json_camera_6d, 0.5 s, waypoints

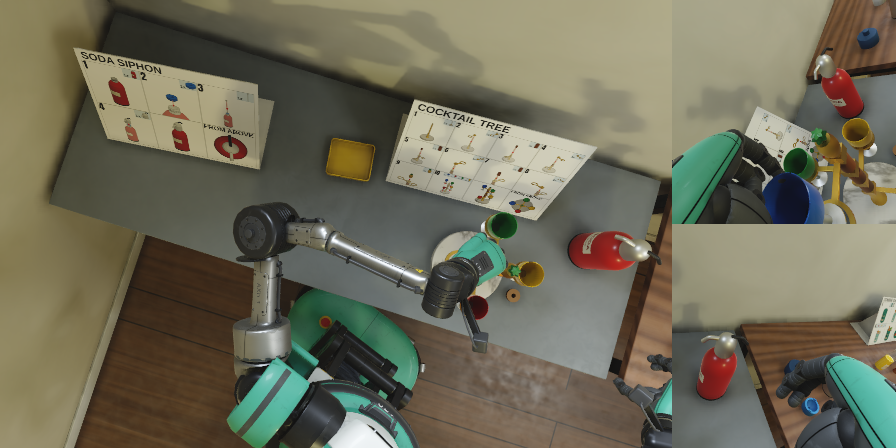R 548 272 952, -9 -11 99, 89 -46 3, 58, tips 15 11 124, 24 83 125, 6 84 125, -10 40 66, -21 39 59. L 259 78 982, 0 6 100, -89 46 -3, 34, tips 15 -12 124, 15 -79 125, 6 -45 63, -10 -43 56, -22 -42 51. Base. Camera 1414, 1 -6 -100
{"right": {"position": [0.548, 0.272, 0.952], "rotation": [-0.450, -0.883, -0.134, 0.889, -0.458, 0.029], "gripper": 0.058, "thumb": [0.015, 0.011, 0.124], "index": [0.024, 0.083, 0.125], "middle": [0.006, 0.084, 0.125], "ring": [-0.010, 0.040, 0.066], "little": [-0.021, 0.039, 0.059]}, "left": {"position": [0.259, 0.078, 0.982], "rotation": [0.459, 0.887, -0.050, -0.888, 0.458, -0.031], "gripper": 0.034, "thumb": [0.015, -0.012, 0.124], "index": [0.015, -0.079, 0.125], "middle": [0.006, -0.045, 0.063], "ring": [-0.010, -0.043, 0.056], "little": [-0.022, -0.042, 0.051]}, "base": [0.000, 0.000, 0.000]}

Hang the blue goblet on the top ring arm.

{"right": {"position": [0.548, 0.272, 0.952], "rotation": [-0.450, -0.883, -0.134, 0.889, -0.458, 0.029], "gripper": 0.058, "thumb": [0.015, 0.011, 0.124], "index": [0.024, 0.084, 0.125], "middle": [0.006, 0.084, 0.125], "ring": [-0.010, 0.040, 0.066], "little": [-0.022, 0.039, 0.060]}, "left": {"position": [0.258, 0.080, 1.020], "rotation": [0.459, 0.888, -0.035, -0.888, 0.458, -0.033], "gripper": 0.020, "thumb": [0.016, -0.027, 0.122], "index": [0.016, -0.066, 0.123], "middle": [0.006, -0.044, 0.063], "ring": [-0.010, -0.043, 0.056], "little": [-0.021, -0.042, 0.051]}, "base": [0.000, 0.000, 0.000]}
